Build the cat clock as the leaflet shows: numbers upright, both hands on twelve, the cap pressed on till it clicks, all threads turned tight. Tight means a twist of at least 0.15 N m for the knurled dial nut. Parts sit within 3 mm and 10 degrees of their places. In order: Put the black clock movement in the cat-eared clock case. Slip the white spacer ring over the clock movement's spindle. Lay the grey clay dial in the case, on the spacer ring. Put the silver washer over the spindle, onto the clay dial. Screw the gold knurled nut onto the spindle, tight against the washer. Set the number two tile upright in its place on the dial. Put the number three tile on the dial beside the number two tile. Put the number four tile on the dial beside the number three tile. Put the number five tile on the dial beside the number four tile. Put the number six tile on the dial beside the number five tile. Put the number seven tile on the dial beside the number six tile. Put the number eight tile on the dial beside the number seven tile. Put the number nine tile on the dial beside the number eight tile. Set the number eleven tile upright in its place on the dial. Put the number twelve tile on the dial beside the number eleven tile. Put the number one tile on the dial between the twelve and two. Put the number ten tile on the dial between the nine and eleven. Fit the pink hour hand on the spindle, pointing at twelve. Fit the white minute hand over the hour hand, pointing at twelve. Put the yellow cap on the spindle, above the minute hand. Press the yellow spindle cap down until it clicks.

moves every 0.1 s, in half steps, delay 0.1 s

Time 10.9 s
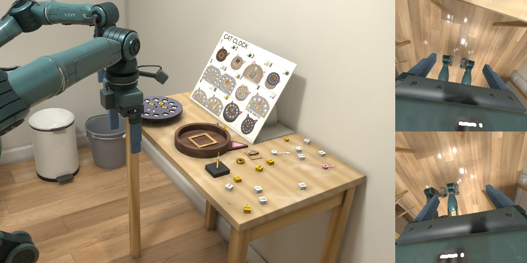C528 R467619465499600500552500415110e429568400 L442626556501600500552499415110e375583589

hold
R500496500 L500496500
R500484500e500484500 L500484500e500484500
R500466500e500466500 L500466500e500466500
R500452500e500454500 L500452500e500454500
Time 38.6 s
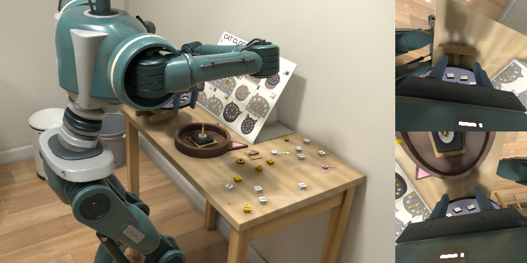C528 R497660591490598514420500440060e549590528 L467659634510598485580501560060e389590665

R531494441507528505500 L592496439495530495500
R533494442507528503500 L592496439495530495500
R536494444505526503500 L591498435495528495500
R536494448505524503500 L589496435495526495500
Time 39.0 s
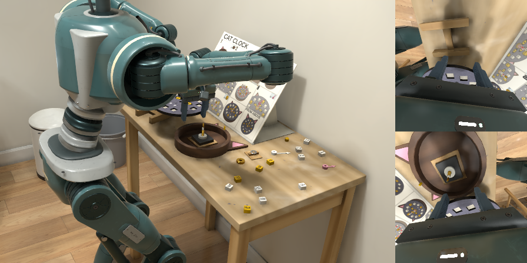C528 R506660576493598517409501458060e554588511 L485659625507598483591501542060e416586670

R536494454507520503500 L581496437495522497500e607492485
R533494461507516503500 L570496441493518497500e592492480
R525494473507512503500 L553498449493512495500
R516496487 L537498460495508495500
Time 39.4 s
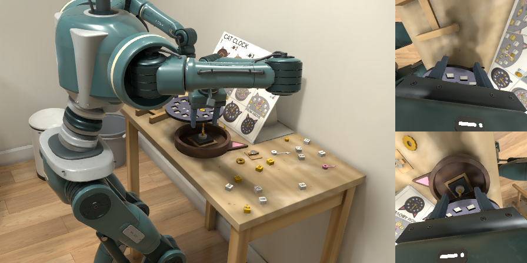C528 R514660564495598518404500471060e556587494 L500659615504598482596502529060e438584667

R508496500 L521496471
R500494510504500501500
hold
R495494515507500503500
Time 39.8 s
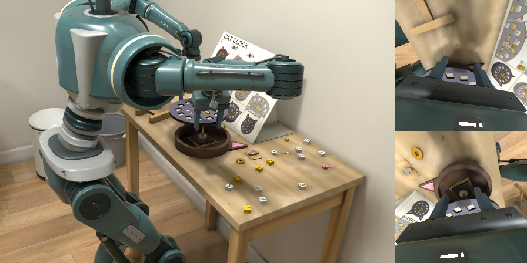C528 R516660562496598517404500473061e555587489 L503659613504598483596501527060e444584665

L505496483493502497500
hold
R497494515
hold
hold
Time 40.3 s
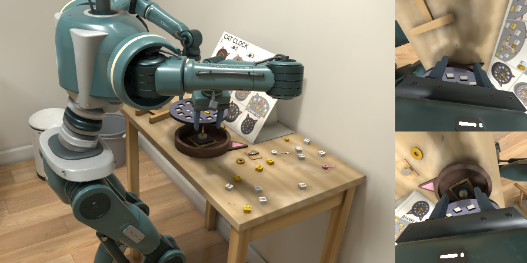C528 R516660562495598517404500473061e555587489 L503659613504598482596501526060e444585665

R500494500 L508496470
R505494485 L513496453
R510494467 L516494438
R511496463 L517494431
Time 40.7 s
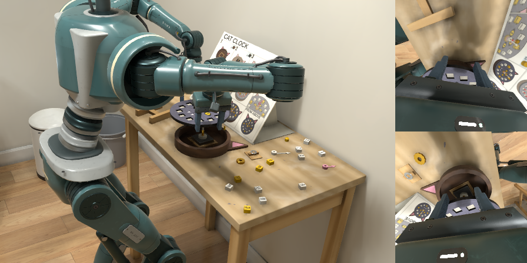C528 R517660558495598517404500473061e555588485 L504659609504598482596501526060e446585665

R511498463506500501500 L517498431
R508502470e486498450 L516502440
R505508487 L511508455
R500514502 L507514472
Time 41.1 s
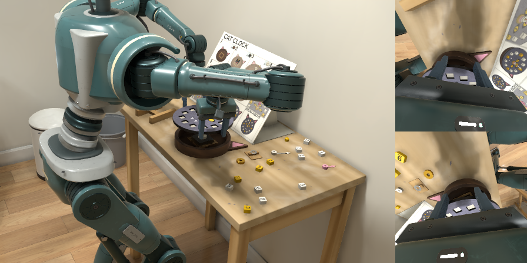C528 R520661548495598517404500473061e552588473 L507660599504598483596501526060e455585661

R498516513 L504518481
R497518515 L503518483e509508494
R497516515 L503518483
R497514515 L505516483
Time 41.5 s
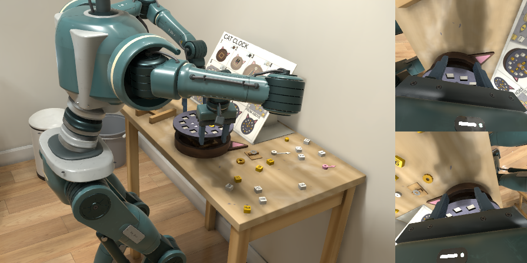C528 R520666548495598517404500473061e552590472 L507665599504598483596501526060e456587660

R499508515 L505508483
hold
hold
hold
R497498515 L503498483
